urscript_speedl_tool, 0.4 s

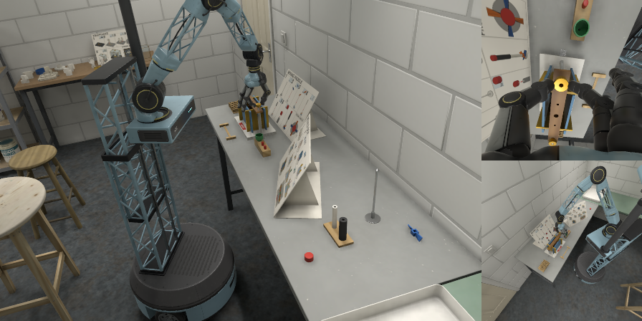R 2 833 1939, 1 100 0, -94 1 -33, 24, tips 0 -26 175, 30 95 176, 0 21 177, -30 95 176. Base. Camera 1034, -6 52 85, 99 11 0

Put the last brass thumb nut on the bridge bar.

speedl(in_tool([0.000, 0.000, 0.023, 0.00, 0.00, 0.00]), a=5)
rq_move(240)
set_thumb([0.000, 0.000, 0.000])
set_index([0.000, 0.000, 0.000])
set_middle([0.000, 0.000, 0.000])
set_ring([0.000, 0.000, 0.000])
set_base([0.000, 0.000, 0.000])
